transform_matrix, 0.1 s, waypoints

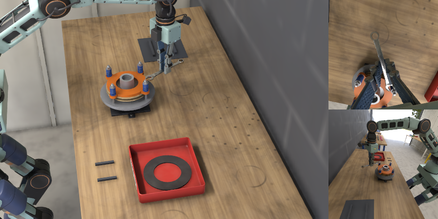R 665 0 138, -1 0 -100, 51 -86 -1, 12. Base. Camera 363 -1563 1231, 14 76 -63, 98 -19 -1
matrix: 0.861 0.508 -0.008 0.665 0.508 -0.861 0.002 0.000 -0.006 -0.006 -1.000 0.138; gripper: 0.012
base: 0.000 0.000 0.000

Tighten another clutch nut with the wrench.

matrix: 0.861 0.509 -0.008 0.664 0.509 -0.861 0.002 0.000 -0.006 -0.006 -1.000 0.139; gripper: 0.000
base: 0.000 0.001 0.000
